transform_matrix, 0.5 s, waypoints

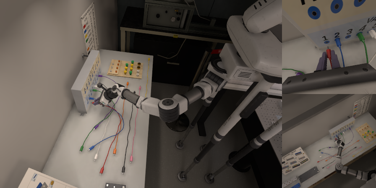R 938 36 876, 71 -1 -70, -3 -100 -1, 15. Base. Camera 645 718 1760, 0 -67 -74, -99 -9 9
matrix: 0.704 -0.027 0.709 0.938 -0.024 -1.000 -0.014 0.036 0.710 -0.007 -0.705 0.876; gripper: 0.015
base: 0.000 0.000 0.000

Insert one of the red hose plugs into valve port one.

matrix: 0.703 -0.030 0.711 0.946 -0.027 -1.000 -0.016 0.036 0.711 -0.008 -0.703 0.872; gripper: 0.001
